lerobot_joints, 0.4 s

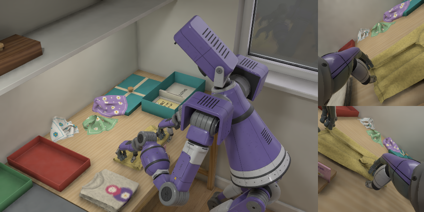R joints 37 21 -48 129 -8 -95 50, 390 -41 32, 2 1 -100, 100 1 2, 26, tips 15 27 124, 21 68 125, 4 68 126, -13 68 122. L joints 28 35 -21 126 11 -75 35, 457 188 37, 10 0 -99, -99 2 -10, 28, tips 15 -25 124, 21 -68 125, 4 -69 125, -13 -69 121. Torso joints 423. Base. Camera -424 1304 1281, 44 -70 -55, -85 -53 0
{"right_j1.pos": 36.5, "right_j2.pos": 20.9, "right_j3.pos": -48.3, "right_j4.pos": 129.1, "right_j5.pos": -8.2, "right_j6.pos": -94.9, "right_j7.pos": 50.2, "right_grip.pos": 27, "right_thumb_x.pos": 15.4, "right_thumb_y.pos": 27.3, "right_thumb_z.pos": 124.1, "right_index_x.pos": 21.3, "right_index_y.pos": 67.9, "right_index_z.pos": 124.8, "right_middle_x.pos": 3.9, "right_middle_y.pos": 68.4, "right_middle_z.pos": 125.6, "right_ring_x.pos": -12.6, "right_ring_y.pos": 68.3, "right_ring_z.pos": 121.7, "left_j1.pos": 28.5, "left_j2.pos": 34.6, "left_j3.pos": -20.8, "left_j4.pos": 126.0, "left_j5.pos": 10.6, "left_j6.pos": -74.8, "left_j7.pos": 35.4, "left_grip.pos": 29, "left_thumb_x.pos": 15.0, "left_thumb_y.pos": -25.4, "left_thumb_z.pos": 124.0, "left_index_x.pos": 20.8, "left_index_y.pos": -68.3, "left_index_z.pos": 125.4, "left_middle_x.pos": 4.1, "left_middle_y.pos": -68.6, "left_middle_z.pos": 124.9, "left_ring_x.pos": -12.6, "left_ring_y.pos": -69.2, "left_ring_z.pos": 121.2, "t1.pos": 423.0, "forward.pos": 0.0, "left.pos": 0.0, "turn_left.pos": 0.0}

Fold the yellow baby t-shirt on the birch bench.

{"right_j1.pos": 41.7, "right_j2.pos": 21.5, "right_j3.pos": -48.0, "right_j4.pos": 131.4, "right_j5.pos": 1.0, "right_j6.pos": -96.6, "right_j7.pos": 43.7, "right_grip.pos": 29, "right_thumb_x.pos": 15.4, "right_thumb_y.pos": 25.6, "right_thumb_z.pos": 124.4, "right_index_x.pos": 21.3, "right_index_y.pos": 68.5, "right_index_z.pos": 124.9, "right_middle_x.pos": 3.9, "right_middle_y.pos": 68.8, "right_middle_z.pos": 125.7, "right_ring_x.pos": -12.6, "right_ring_y.pos": 68.9, "right_ring_z.pos": 121.7, "left_j1.pos": 35.9, "left_j2.pos": 42.0, "left_j3.pos": -20.7, "left_j4.pos": 124.1, "left_j5.pos": 29.5, "left_j6.pos": -74.9, "left_j7.pos": 24.5, "left_grip.pos": 29, "left_thumb_x.pos": 15.1, "left_thumb_y.pos": -25.0, "left_thumb_z.pos": 124.0, "left_index_x.pos": 20.7, "left_index_y.pos": -68.6, "left_index_z.pos": 125.4, "left_middle_x.pos": 4.1, "left_middle_y.pos": -69.0, "left_middle_z.pos": 125.0, "left_ring_x.pos": -12.6, "left_ring_y.pos": -69.2, "left_ring_z.pos": 121.2, "t1.pos": 423.4, "forward.pos": -0.1, "left.pos": 0.0, "turn_left.pos": 0.0}
